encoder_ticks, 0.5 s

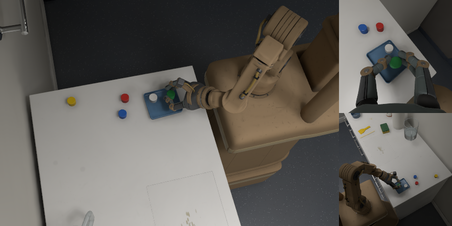R joints -38 12 141 -91 60 -155, 340 6 61, 55 -52 -65, -55 -82 19, 15, tips 0 -15 122, 10 12 122, -10 16 123. Torso joints 376. Camera 539 459 1090, -16 -35 -92, -97 24 8
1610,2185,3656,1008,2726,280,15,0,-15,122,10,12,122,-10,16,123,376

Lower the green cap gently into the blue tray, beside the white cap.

1651,2211,3651,972,2721,314,0,0,-12,121,10,11,122,-10,11,122,376
